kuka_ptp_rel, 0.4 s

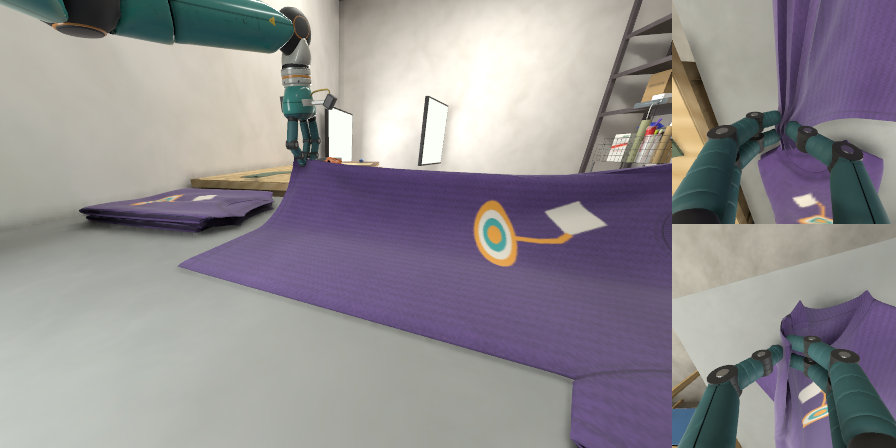R joints 110 66 -69 68 90 -91 -152, 653 -310 131, 13 0 -99, -99 0 -13, 1, tips 0 -8 143, 12 9 145, -12 9 144. L joints 110 64 -68 66 -91 91 -153, 659 306 133, 14 1 -99, -99 1 -14, 3, tips 0 10 142, 12 -11 145, -12 -10 145. Torso joints 385. Base. Head 22 18. Camera 182 35 153, 88 36 -31, 37 -93 0

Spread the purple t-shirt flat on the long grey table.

R: PTP_REL {A1 2.05, A2 4.29, A3 2.80, A4 6.78, A5 -2.33, A6 1.58, A7 3.28}
R: GRIP(0.3)
L: PTP_REL {A1 2.43, A2 4.49, A3 2.18, A4 7.14, A5 -2.13, A6 -1.84, A7 3.49}
L: GRIP(0.0)
